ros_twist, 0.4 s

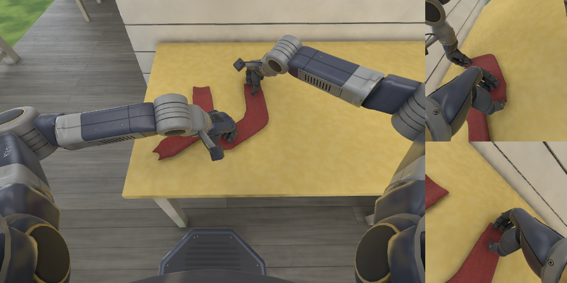R 646 -143 816, 2 0 -100, 99 14 2, 36, tips 15 22 124, 21 73 125, 4 73 125, -12 73 121, -28 75 109. L 404 -28 819, 2 -3 -100, -62 79 -4, 37, tips 15 -21 124, 21 -72 125, 4 -73 125, -13 -73 122, -27 -75 109. Base. Head 0 58. Camera 102 0 1312, 53 0 -85, 0 -100 0

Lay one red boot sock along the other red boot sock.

right_twist: {linear: {x: 0.000, y: 0.000, z: -0.002}, angular: {x: 0.00, y: 0.00, z: 0.00}}
right_gripper: {position: 0.027}
right_thumb: {thumb_x: 0.001, thumb_y: 0.021, thumb_z: -0.003}
right_index: {index_x: 0.000, index_y: -0.010, index_z: -0.001}
right_middle: {middle_x: 0.000, middle_y: -0.004, middle_z: 0.000}
right_ring: {ring_x: 0.000, ring_y: -0.013, ring_z: 0.000}
right_little: {little_x: 0.000, little_y: -0.012, little_z: 0.000}
left_twist: {linear: {x: 0.001, y: -0.001, z: -0.006}, angular: {x: 0.00, y: 0.00, z: 0.00}}
left_gripper: {position: 0.037}
left_thumb: {thumb_x: 0.000, thumb_y: 0.000, thumb_z: 0.000}
left_index: {index_x: 0.000, index_y: 0.000, index_z: 0.000}
left_middle: {middle_x: 0.000, middle_y: 0.000, middle_z: 0.000}
left_ring: {ring_x: 0.000, ring_y: 0.000, ring_z: 0.000}
left_little: {little_x: 0.000, little_y: 0.000, little_z: 0.000}
cmd_vel: {linear: {x: 0.000, y: 0.000}, angular: {z: 0.000}}
head: {pan: 0.00, tilt: 0.00}
